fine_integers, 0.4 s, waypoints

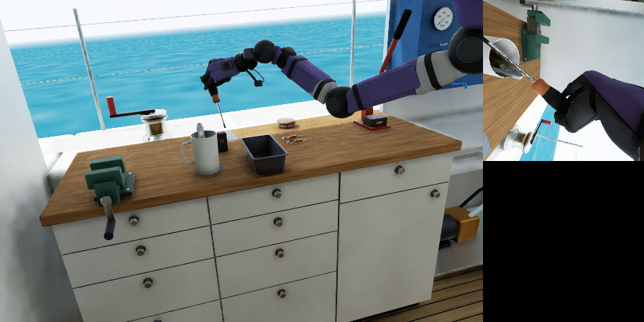R 519 -600 299, 35 -77 -53, 93 34 13, 19, tips 14 29 121, 22 65 123, 4 60 122, -8 28 64, -17 31 57. Camera 692 662 506, -19 -91 -37, -97 23 -8
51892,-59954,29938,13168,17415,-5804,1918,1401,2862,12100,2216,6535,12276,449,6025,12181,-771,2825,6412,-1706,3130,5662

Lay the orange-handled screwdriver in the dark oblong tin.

44565,-60086,21132,17767,18534,-3874,429,1872,6064,10693,2110,4708,11784,527,4682,11559,-785,2820,6318,-1663,3134,5727
